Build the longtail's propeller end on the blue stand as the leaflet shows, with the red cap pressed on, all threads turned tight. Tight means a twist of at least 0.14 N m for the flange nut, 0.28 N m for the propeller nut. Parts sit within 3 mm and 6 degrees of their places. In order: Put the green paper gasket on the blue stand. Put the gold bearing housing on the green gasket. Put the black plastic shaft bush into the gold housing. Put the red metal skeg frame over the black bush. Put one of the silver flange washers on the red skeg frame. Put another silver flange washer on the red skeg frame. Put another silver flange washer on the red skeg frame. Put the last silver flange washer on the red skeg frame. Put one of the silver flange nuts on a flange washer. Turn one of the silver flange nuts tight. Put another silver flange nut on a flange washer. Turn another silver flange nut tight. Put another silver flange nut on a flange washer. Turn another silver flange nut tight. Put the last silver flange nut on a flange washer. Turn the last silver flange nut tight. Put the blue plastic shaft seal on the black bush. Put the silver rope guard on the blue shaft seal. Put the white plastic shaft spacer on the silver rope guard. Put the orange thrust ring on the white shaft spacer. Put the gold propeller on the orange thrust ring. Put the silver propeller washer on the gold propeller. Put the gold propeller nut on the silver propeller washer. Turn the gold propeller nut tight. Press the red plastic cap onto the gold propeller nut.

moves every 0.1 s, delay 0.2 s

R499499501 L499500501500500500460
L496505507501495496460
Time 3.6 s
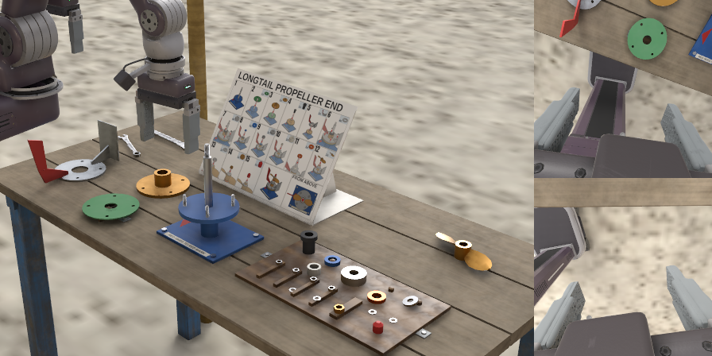C525 R457645600499600500582501443094e416538629 L384632716500600500582500443094e331531708

L491513517501488491460
L485521526502482486468
L482526533504478482500
L481528536505475481500
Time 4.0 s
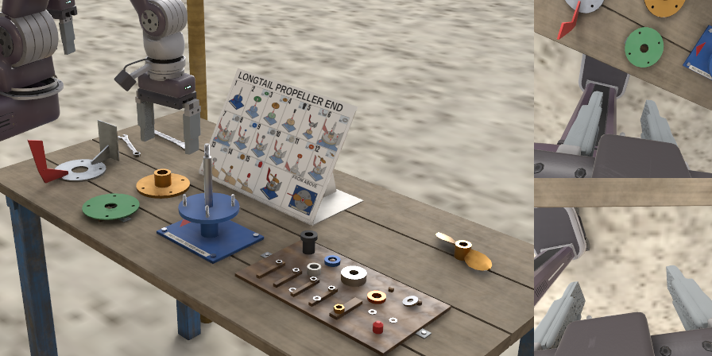C525 R457645600499600500582501443094e416538629 L381639724515599504591488460024e328531710

Re501499500 L481527536504474480500e496510511
Re501499499 L481527537505474480500e499516513
Re501499499 L479527539506474480500e506521519
L477527541506474480500
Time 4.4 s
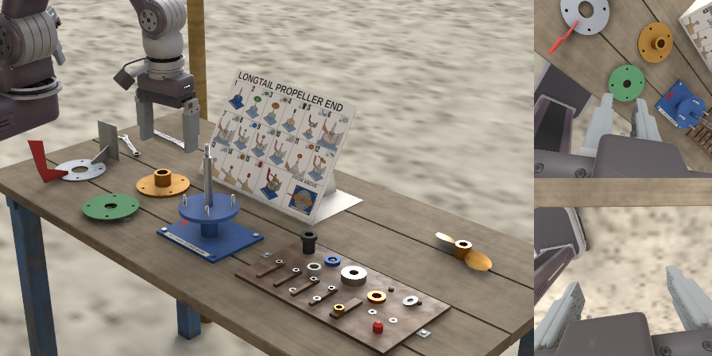C525 R457644600499600500582501443094e416538628 L375650737535592517594466490024e327535715

L477527540507474481500
L477528542507478480500
L476530544508484477500
L475532543508492475500
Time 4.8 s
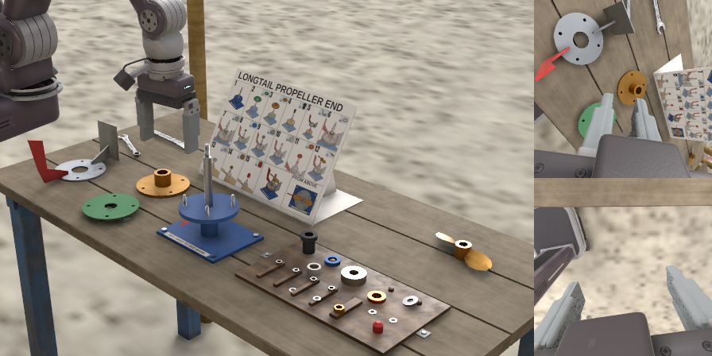C525 R457644600499600500582501443094e416538628 L366662754550577539579441517024e334548730

L475533542507498474500
L474532542505501472500
L473531542504504471500
L474528537503506473500
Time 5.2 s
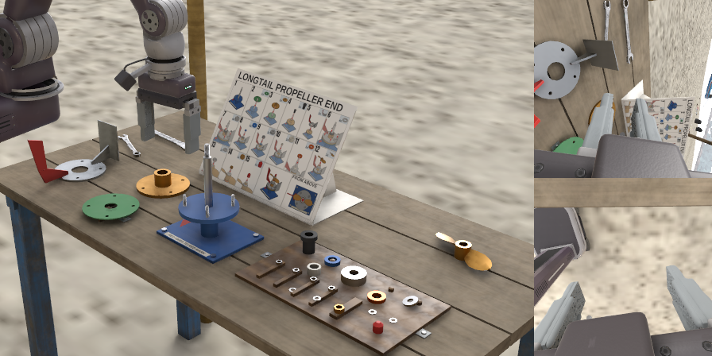C525 R457644601499600500582501443094e416538628 L357676773572550548550415514024e316580759

L478525530501507477500
L485518520500505485500
L493509508500502494500
hold
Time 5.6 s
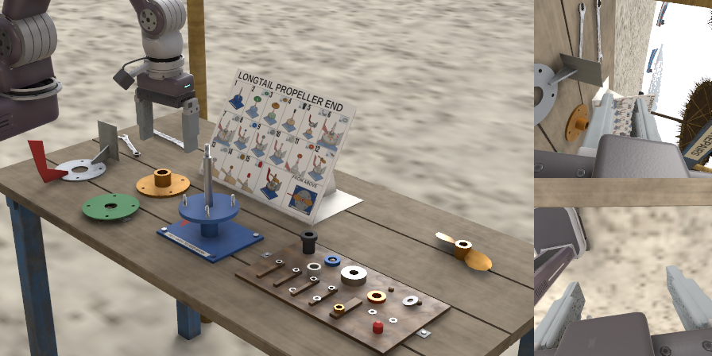C525 R457644601499600500582501443094e416538628 L347687787588522541520402509024e294605768

L500499500
hold
B499498500
R499499500 B496491501
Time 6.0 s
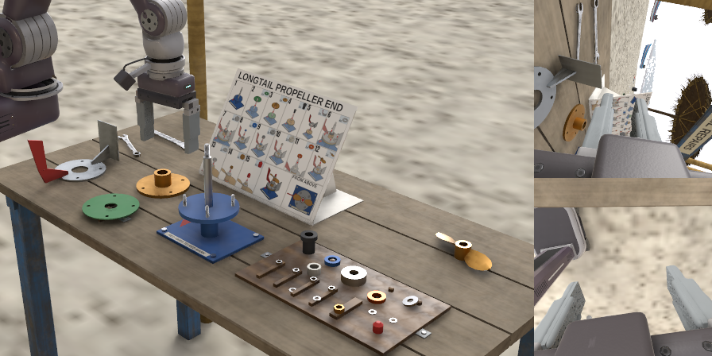C525 R457644600499600500582501443094e416538628 L347687787588522542520402509024e294606768

B491482503
B486473504
B482464505
B478457505
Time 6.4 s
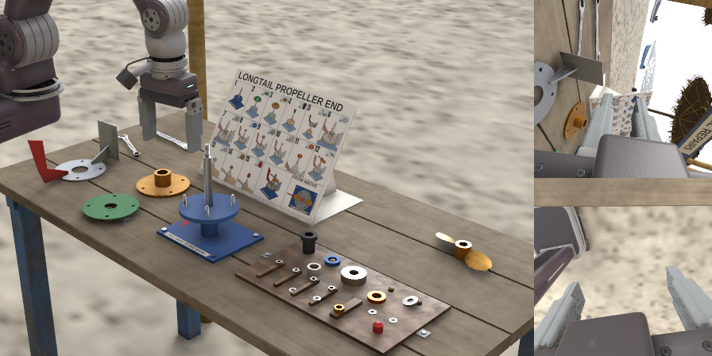C525 R460644596499600499583500444094e420538622 L349687781588522542520403510024e297606761

B475451506
B473446507
B471441509
B470439509
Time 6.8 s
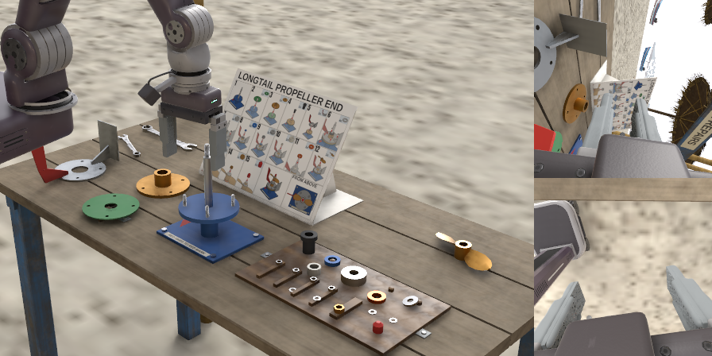C525 R473644577499600500584501445094e432538604 L359687761587522544520402510024e306606740

B469438508
B469438508
B470440508
B471443508
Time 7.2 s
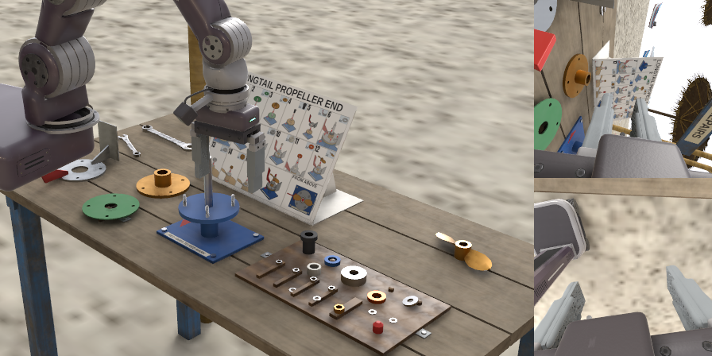C525 R490644555499600500585501447094e448538580 L371687735586522546520403510024e318606714

B473447507
B476452507
B480459506
B483467505
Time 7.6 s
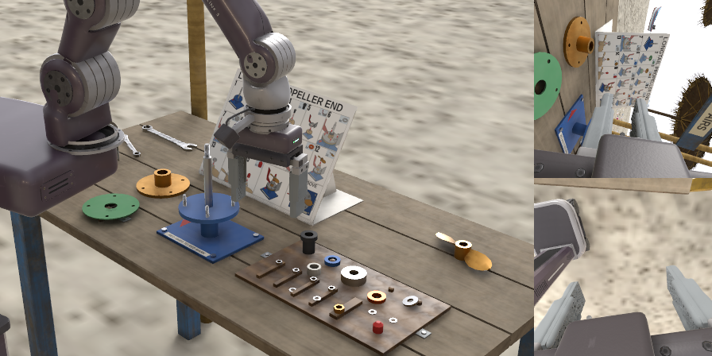C525 R506645533499600500586501449094e462538560 L383686711585522548520403511024e330606691

B487475503
L498501502 B492484502
B497493501
hold
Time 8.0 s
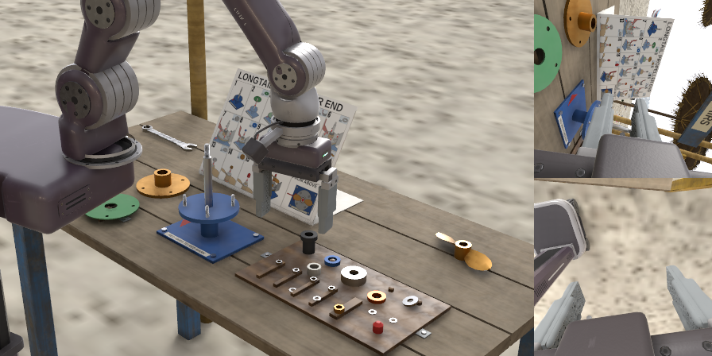C525 R512645526499600500587501450094e469538551 L387686702584522549519402511024e335606680

hold
R499501501 L500502501
R500508499e501509499 L500507499e501508500
R501516498e500517500 L500515498e500516500
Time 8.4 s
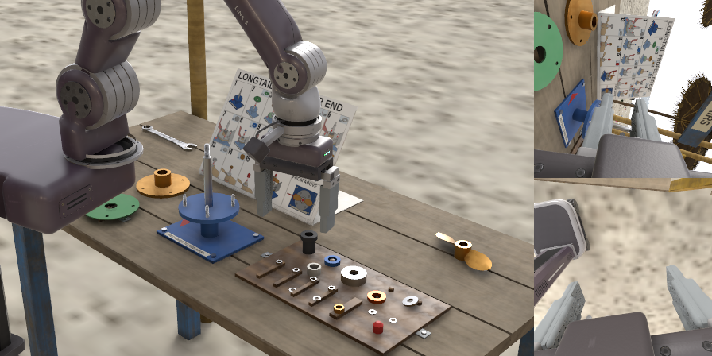C525 R512645527499600500587501450094e469538550 L387687703584522549519403511024e335606679

R500520499e499521501 L500519498e500520500
R500516500e499517500 L500516500e500516500
R499508501e500510500 L499509501
hold
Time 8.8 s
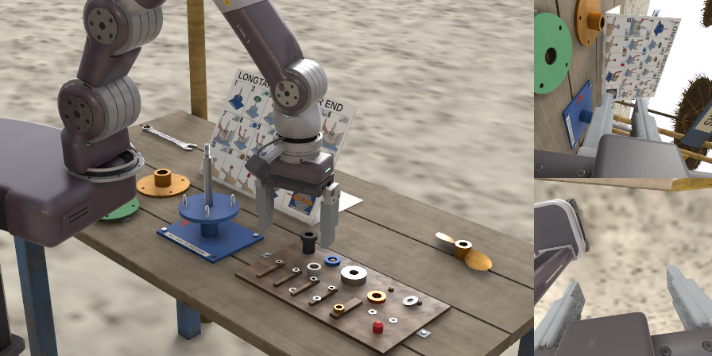C525 R512652526499600500587501450094e469546550 L387694702584522549519403511024e335613679

hold
hold
hold
L499517501
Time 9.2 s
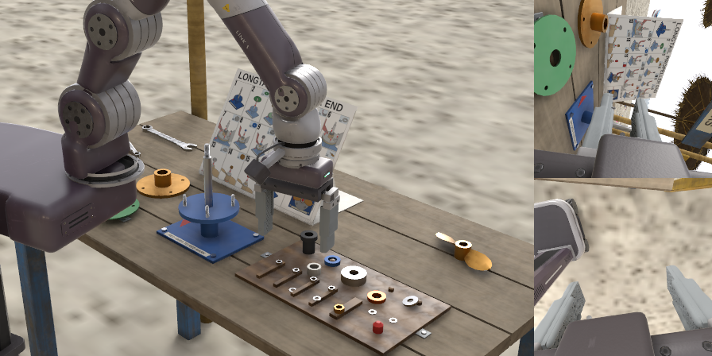C525 R512652526499600500587501450094e469546551 L387695703584522549519403511024e335614679

L497536501
L496550502
L495555502
L495552501
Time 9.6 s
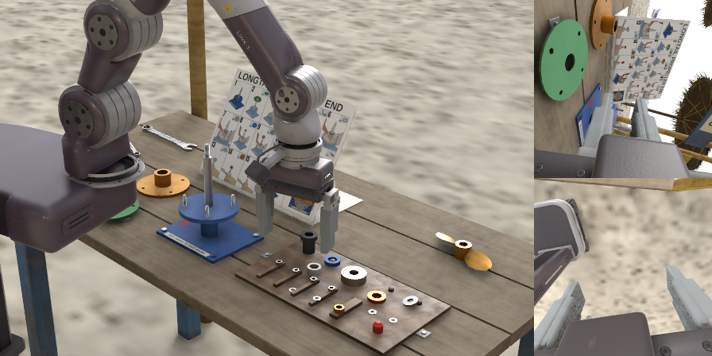C525 R512652526499600500587501450094e469546551 L386711704585522548519402511024e335627679

L496543500
R500500499 L497525500
hold
hold
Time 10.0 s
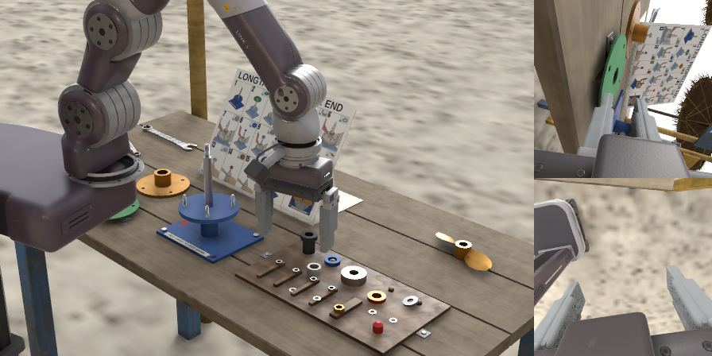C525 R512652526499600500587501450094e469546551 L385726704585522549519402511024e334645676

hold
hold
L500500500
L503503501
L509509502499500500500
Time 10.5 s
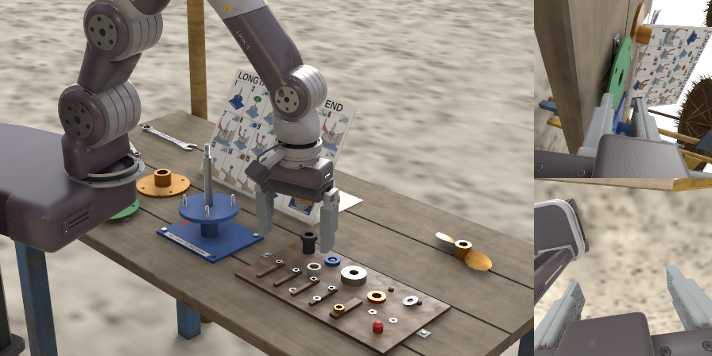C525 R512653526499600500587501450094e469546550 L385726704584522549519403511024e334644676

L513511504
L514509505
L512505506500500501500
L510502505
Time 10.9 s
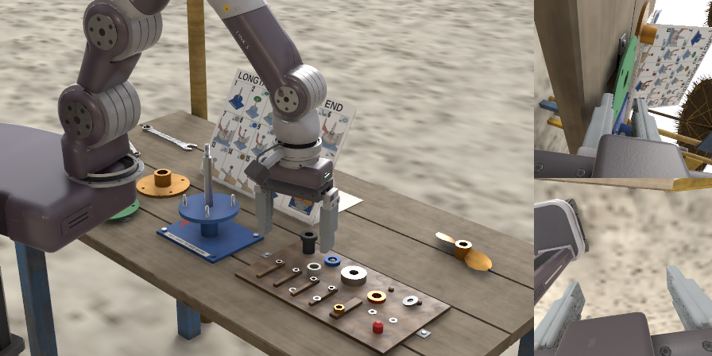C525 R512653526499600500587501450094e469546550 L390729706584523549519403512024e340648676

L507500504
L504500502
hold
L501500501
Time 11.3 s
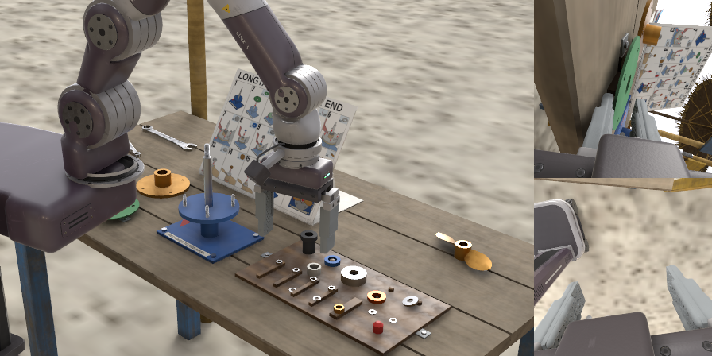C525 R512653526499600500587501450094e469546550 L393730707584523549520403512023e343648677

hold
L500500501501500499500
L500498500502500496500
L500497500503500495477
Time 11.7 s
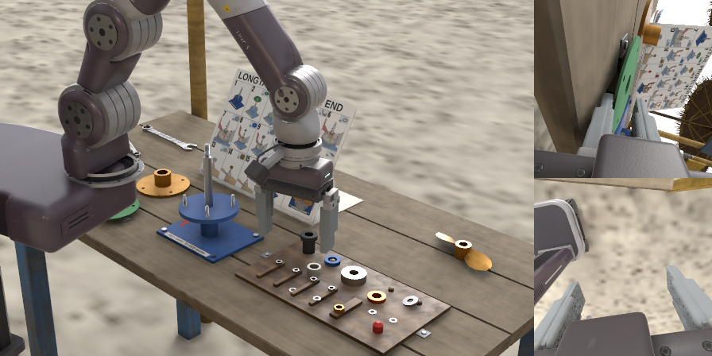C525 R512653526499600500587501450094e469546550 L393730707584523549519403511023e343649677

L499498500503500495500
L499498500502500496500
hold
hold
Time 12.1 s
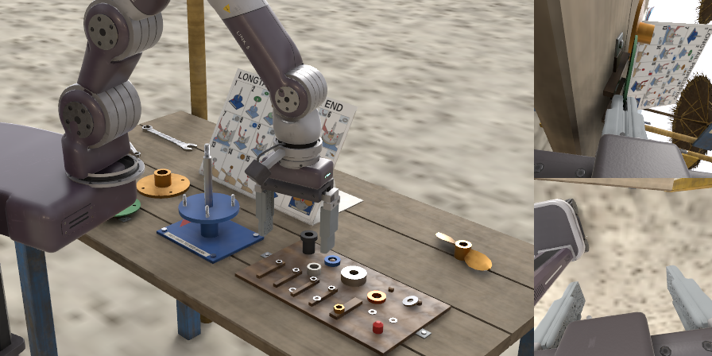C525 R512653526499600500587501450094e469546550 L393729707586515549513401508002e343652676

hold
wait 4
L500486499
L503472497
L514458492501500499500
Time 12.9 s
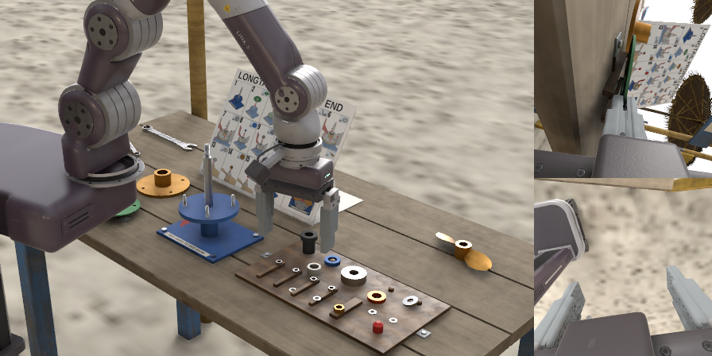C525 R512653526499600500587501450094e469546550 L393727707586515549512401508002e342650676

L527450486502500497500
L534446483502500497500
L536447481502500497500
L537448480502501496500
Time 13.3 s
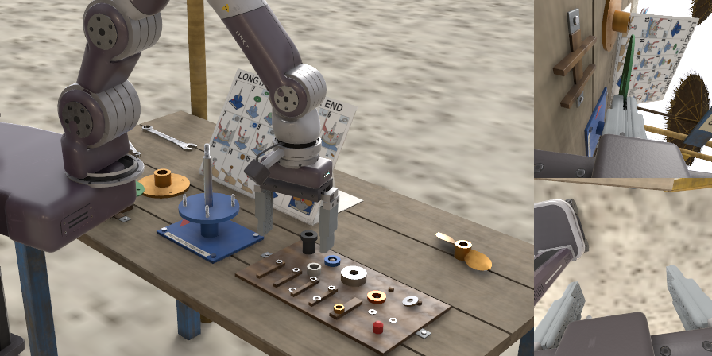C525 R512653526499600500587501450094e469546551 L401711703585514550511401507002e352632680

L537448480503501496500
L538450480503501496500
L540452479502501496500
L543457477502500496500
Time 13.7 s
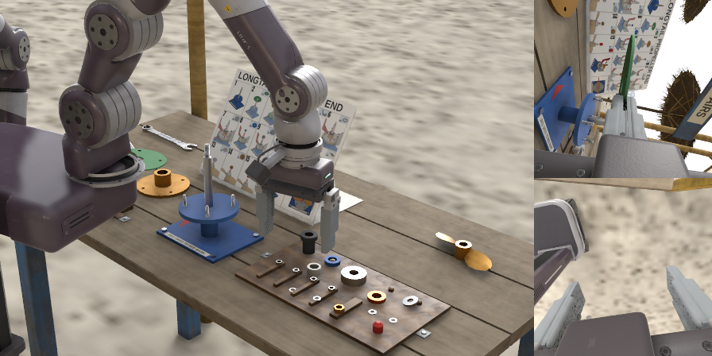C525 R512653526499600500587501450094e469546551 L417689695586509550508400505002e372615677

L547463474502500497500
L551473472502500497500
L552484471502501497500
L547496474502501497500
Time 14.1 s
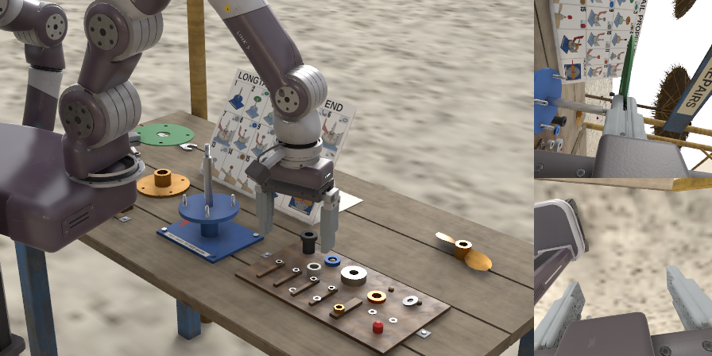C525 R512653526499600500587501450094e469546551 L436672684586505551504400503002e396602662

L538505479502500498500
L522505488
L507502496
L499500500
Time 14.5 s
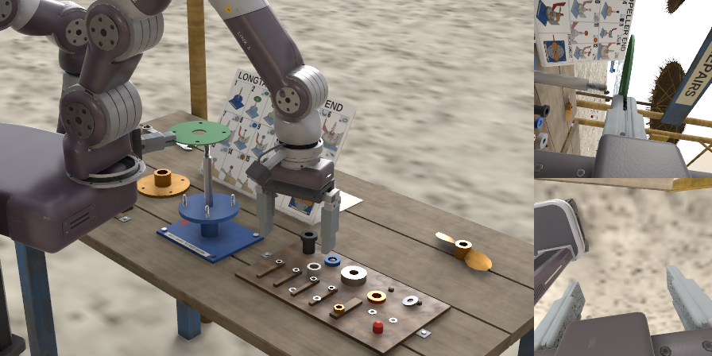C525 R512653526499600500587501450094e469546551 L455672674586500551500400500002e409604647

hold
hold
hold
L499505499500500498500
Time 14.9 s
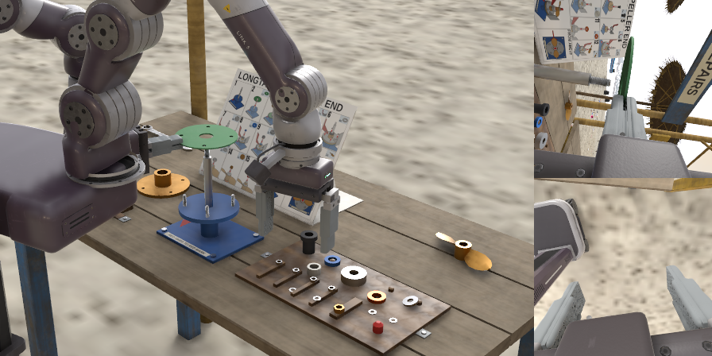C525 R512653526499600500587501450094e469546551 L456672674586501551501400500002e409604647

L499513498500500497500
L498523498
L498531499
L498536500
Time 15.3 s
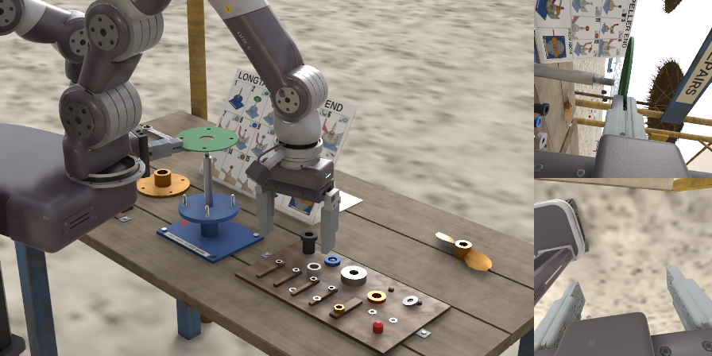C525 R512653526499600500587501450094e469546551 L456677673586498551498400500002e410611647

L499539500
L499541500
L498540499
L498534499
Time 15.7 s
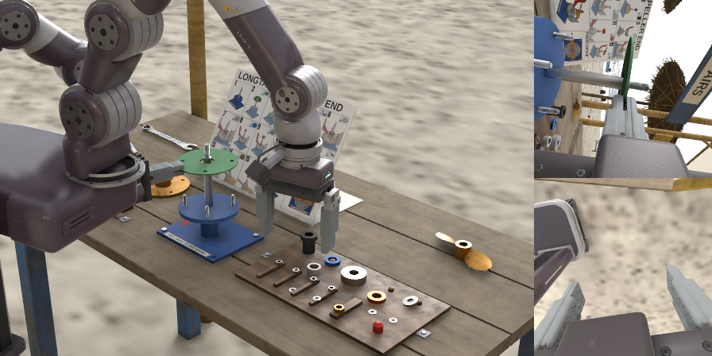C525 R512653526499600500587501450094e469546551 L456694673586498551498400500002e410627647

L498526500
L498515500
hold
hold
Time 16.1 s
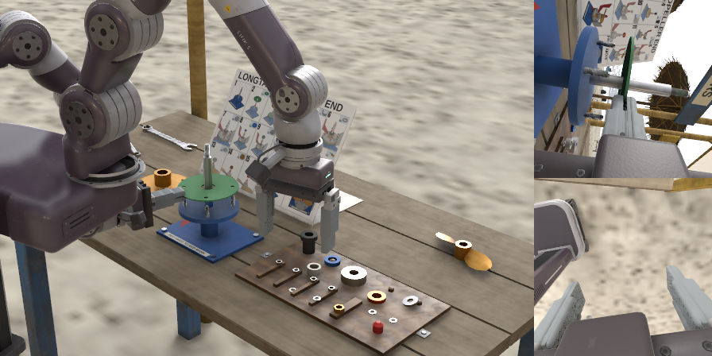C525 R512653526499600500587501450094e469546551 L456705673586498551498400500002e408639646

hold
hold
L500501501500499500500
L501504502500498500500
L500506501
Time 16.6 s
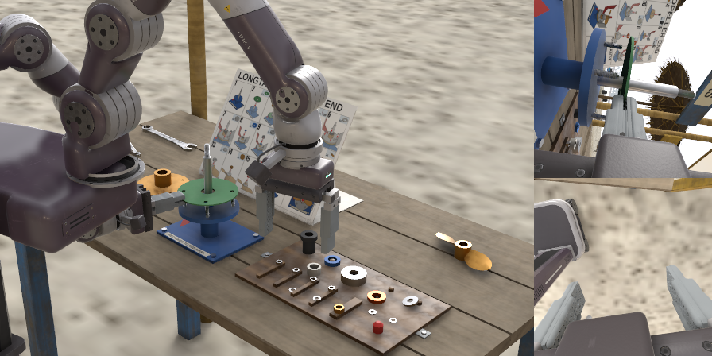C525 R512653526499600500587501450094e469546551 L456706673586499551498400500002e408639646

L499507500
L499505500
hold
hold
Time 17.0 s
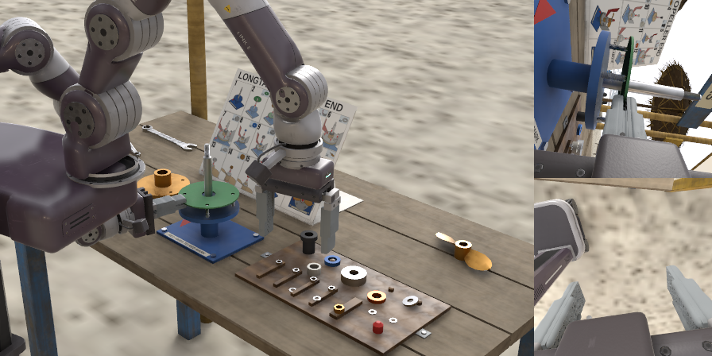C525 R512653526499600500587501450094e469546551 L456709673585499552498400500002e408642645

hold
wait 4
L499503501498500503500
L499506500496500506500
L499505500
